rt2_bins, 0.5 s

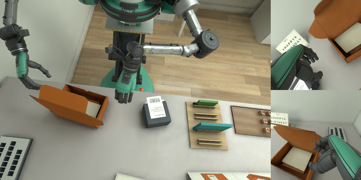R 494 -323 1052, 10 61 -78, 99 -15 1, 40, tips 15 20 124, 21 75 125, 4 74 125, -13 74 122, -27 77 109. L 501 17 1017, 0 1 -100, -97 24 0, 36, tips 15 -21 124, 21 -72 125, 4 -73 125, -13 -73 122, -28 -75 109. Base. Camera 815 67 1689, -45 1 -89, -9 99 6

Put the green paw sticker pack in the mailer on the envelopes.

0 128 128 128 128 128 128 150 128 128 128 128 128 128 128 128 128 128 128 128 128 128 128 117 234 125 128 128 139 159 128 128 128 128 128 128 128 128 128 128 128 128 128 128 128 128 128 128
